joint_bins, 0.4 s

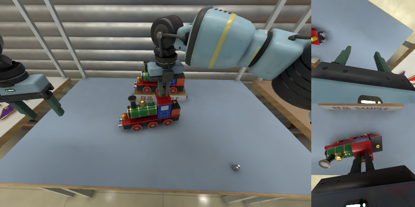R joints 137 8 -94 70 -76 93 -133, 574 -13 171, 1 1 -100, 25 -97 0, 13. L joints 152 69 -104 114 105 -99 -122, 443 359 180, -1 1 -100, -22 97 1, 70. Torso joints 317. Base. Camera 224 3 443, 73 3 -69, 4 -100 0

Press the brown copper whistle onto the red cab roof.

130 128 130 127 129 131 128 0 128 128 128 129 128 128 128 162 128 128 128 128
